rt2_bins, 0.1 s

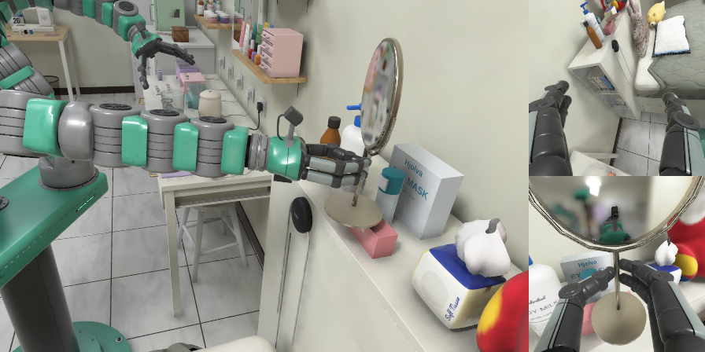R 931 -173 611, 98 17 -4, 17 -99 -1, 2, tips 0 -10 145, 12 10 147, -12 9 147. L 402 267 589, 76 -48 -45, -65 -63 -42, 126, tips 0 75 145, 12 -74 147, -12 -74 147. Camera 879 -739 894, -15 85 -50, 97 21 7

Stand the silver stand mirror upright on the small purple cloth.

0 113 131 127 128 128 134 255 128 128 128 128 128 128 128 128 128 128 128 128 128 128 128 0 128 128 128 128 128 128 128 128 128
